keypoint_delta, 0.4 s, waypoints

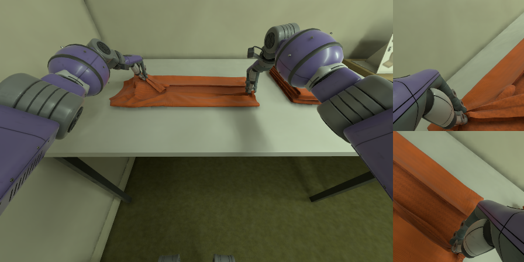R 237 324 527, 0 98 -21, 0 21 98, 0, tips 15 43 124, 22 50 126, 7 52 126, -13 47 121. L -256 305 624, 11 94 32, -33 34 -88, 0, tips 16 -38 125, 21 -52 126, 6 -51 125, -13 -47 122. Base. Head 0 49. Camera 1164, 0 75 66, 100 0 0

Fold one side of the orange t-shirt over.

R500499506500501499500501499t501495497i499509499m497512499r499519502 L499498502502499503502498502t500501496i499492499m498489499r499481501 E500499
